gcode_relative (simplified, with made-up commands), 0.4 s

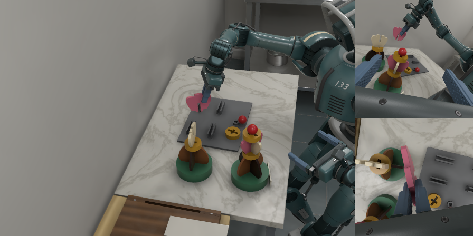R 542 -150 258, 31 -3 -95, -13 -99 -1, 7. L 360 256 318, 27 -96 -7, -94 -28 18, 110. Base. Camera 931 1029 1206, -18 -75 -64, -96 29 -7

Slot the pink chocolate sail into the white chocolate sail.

T1 G91 G1 X36.6 Y62.8 Z24.1 A0.0 B0.1 C-15.3 S5.3
